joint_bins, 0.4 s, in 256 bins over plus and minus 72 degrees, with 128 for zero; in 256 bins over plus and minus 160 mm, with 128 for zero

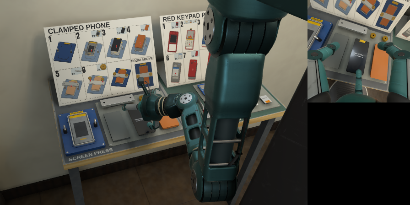R joints 37 -20 114 62 -66 58, 412 -98 80, 67 -22 -71, -49 -84 -21, 106, tips 0 -62 153, 53 31 153, -53 31 153. Torso joints 776. Base. Camera -151 439 818, 51 -54 -67, -68 -73 7

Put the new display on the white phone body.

123 149 122 106 102 160 183 128 128 128 128 128 128 128 128 128 128 128 128 128
